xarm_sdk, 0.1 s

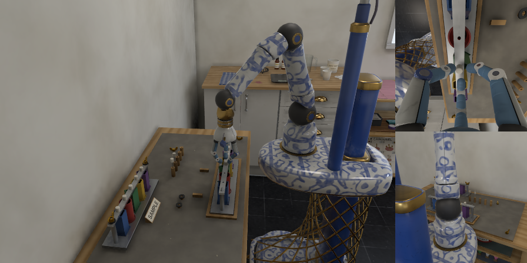R 367 201 1021, 0 2 -100, 87 -50 -1, 26, tips 0 -20 146, 17 10 147, -20 12 147. Base. Camera 271 1263 1681, 17 -88 -45, -98 -17 -4
arm.set_servo_cartesian([367.2, 200.6, 1021.2, -179.3, -1.0, 60.2])
arm.set_gripper_position(158)
arm.move_thumb(0.0, -20.2, 146.5)
arm.move_index(17.4, 9.8, 146.5)
arm.move_middle(-20.2, 11.8, 147.3)
base.move(0.0, 0.0, 0.0)

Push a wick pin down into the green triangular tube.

arm.set_servo_cartesian([397.7, 188.7, 1036.8, -179.3, -1.0, 60.2])
arm.set_gripper_position(165)
arm.move_thumb(0.0, -21.1, 146.5)
arm.move_index(18.5, 10.9, 146.5)
arm.move_middle(-19.2, 11.2, 147.2)
